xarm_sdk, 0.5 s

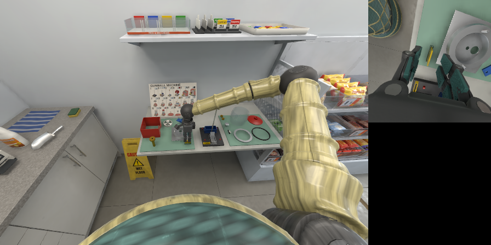R 660 -173 95, 0 0 -100, 98 -19 0, 44. Base. Head -14 44. Camera 130 -21 768, 70 -17 -70, -24 -97 0
arm.set_servo_cartesian([660.1, -172.5, 95.5, 179.9, -0.3, 79.1])
arm.set_gripper_position(334)
base.move(0.0, 0.0, 0.0)
head.move(-13.9, 44.0)

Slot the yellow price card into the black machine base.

arm.set_servo_cartesian([661.9, -173.2, 71.7, 179.9, -0.3, 79.6])
arm.set_gripper_position(154)
